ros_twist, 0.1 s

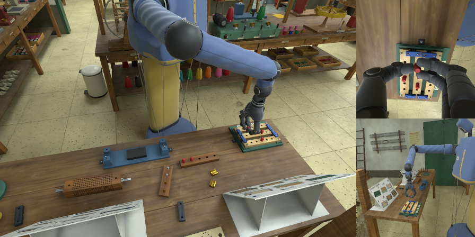R 744 -34 103, 1 0 -100, -92 38 -1, 3, tips 0 -14 158, 15 11 159, -15 12 160. Base. Camera 1099 -800 880, -57 45 -68, 60 80 2

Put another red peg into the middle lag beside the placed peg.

twist: {linear: {x: 0.028, y: 0.132, z: -0.105}, angular: {x: 0.04, y: 0.04, z: 0.00}}
gripper: {position: 0.000}
thumb: {thumb_x: 0.000, thumb_y: 0.000, thumb_z: 0.000}
index: {index_x: 0.000, index_y: 0.000, index_z: 0.000}
middle: {middle_x: 0.000, middle_y: 0.000, middle_z: 0.000}
cmd_vel: {linear: {x: 0.000, y: 0.000}, angular: {z: 0.00}}
